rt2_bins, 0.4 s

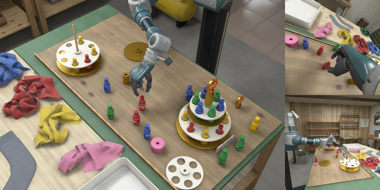R 708 92 121, 7 16 -98, 91 -41 0, 18, tips 15 23 124, 15 71 126, 6 43 74, -10 40 66, -21 39 59. Base. Camera 1490 715 1193, -53 -42 -74, -62 78 0

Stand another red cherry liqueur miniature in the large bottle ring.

0 128 128 125 128 128 128 206 128 128 128 128 128 128 128 128 128 128 128 128 128 128 128 128 128 128
